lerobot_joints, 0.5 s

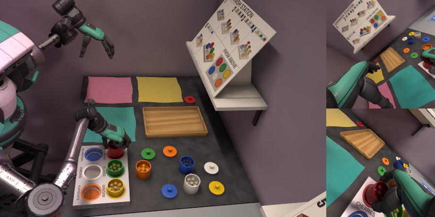R joints 86 38 -76 122 -136 90 -107, 495 -38 853, 0 0 -100, 100 9 0, 53, tips 15 10 124, 23 78 125, 6 79 126, -10 43 56, -22 42 51. L joints 113 57 -46 122 87 -115 59, 417 202 1138, 0 1 -100, -100 -1 0, 96, tips 15 12 123, 21 -106 124, 4 -106 125, -13 -107 122, -28 -104 102. Torso joints 159. Base. Camera 522 -800 1694, 15 76 -64, 99 -12 10
{"right_j1.pos": 86.0, "right_j2.pos": 38.2, "right_j3.pos": -75.9, "right_j4.pos": 122.2, "right_j5.pos": -135.8, "right_j6.pos": 89.6, "right_j7.pos": -106.6, "right_grip.pos": 55, "right_thumb_x.pos": 15.3, "right_thumb_y.pos": 10.1, "right_thumb_z.pos": 124.5, "right_index_x.pos": 23.5, "right_index_y.pos": 77.8, "right_index_z.pos": 125.3, "right_middle_x.pos": 6.4, "right_middle_y.pos": 79.0, "right_middle_z.pos": 125.6, "right_ring_x.pos": -10.0, "right_ring_y.pos": 43.1, "right_ring_z.pos": 55.9, "right_little_x.pos": -21.7, "right_little_y.pos": 41.5, "right_little_z.pos": 51.3, "left_j1.pos": 113.2, "left_j2.pos": 56.9, "left_j3.pos": -46.3, "left_j4.pos": 121.6, "left_j5.pos": 87.2, "left_j6.pos": -115.1, "left_j7.pos": 58.6, "left_grip.pos": 100, "left_thumb_x.pos": 15.1, "left_thumb_y.pos": 12.0, "left_thumb_z.pos": 123.1, "left_index_x.pos": 21.1, "left_index_y.pos": -105.7, "left_index_z.pos": 124.2, "left_middle_x.pos": 4.0, "left_middle_y.pos": -106.2, "left_middle_z.pos": 125.3, "left_ring_x.pos": -12.5, "left_ring_y.pos": -106.9, "left_ring_z.pos": 121.5, "left_little_x.pos": -28.1, "left_little_y.pos": -104.4, "left_little_z.pos": 102.2, "t1.pos": 158.7, "forward.pos": 0.0, "left.pos": 0.0, "turn_left.pos": 0.0}

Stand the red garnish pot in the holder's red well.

{"right_j1.pos": 84.7, "right_j2.pos": 38.2, "right_j3.pos": -77.3, "right_j4.pos": 122.1, "right_j5.pos": -137.9, "right_j6.pos": 88.4, "right_j7.pos": -105.8, "right_grip.pos": 40, "right_thumb_x.pos": 16.1, "right_thumb_y.pos": 26.0, "right_thumb_z.pos": 123.3, "right_index_x.pos": 23.5, "right_index_y.pos": 70.8, "right_index_z.pos": 124.3, "right_middle_x.pos": 6.4, "right_middle_y.pos": 70.7, "right_middle_z.pos": 123.3, "right_ring_x.pos": -10.2, "right_ring_y.pos": 43.4, "right_ring_z.pos": 55.6, "right_little_x.pos": -21.3, "right_little_y.pos": 41.5, "right_little_z.pos": 51.3, "left_j1.pos": 113.2, "left_j2.pos": 57.0, "left_j3.pos": -46.3, "left_j4.pos": 121.6, "left_j5.pos": 87.2, "left_j6.pos": -115.1, "left_j7.pos": 58.6, "left_grip.pos": 100, "left_thumb_x.pos": 15.1, "left_thumb_y.pos": 12.0, "left_thumb_z.pos": 123.1, "left_index_x.pos": 21.1, "left_index_y.pos": -105.7, "left_index_z.pos": 124.2, "left_middle_x.pos": 4.0, "left_middle_y.pos": -106.2, "left_middle_z.pos": 125.3, "left_ring_x.pos": -12.5, "left_ring_y.pos": -106.9, "left_ring_z.pos": 121.5, "left_little_x.pos": -28.1, "left_little_y.pos": -104.4, "left_little_z.pos": 102.2, "t1.pos": 158.8, "forward.pos": -0.1, "left.pos": 0.0, "turn_left.pos": 0.0}
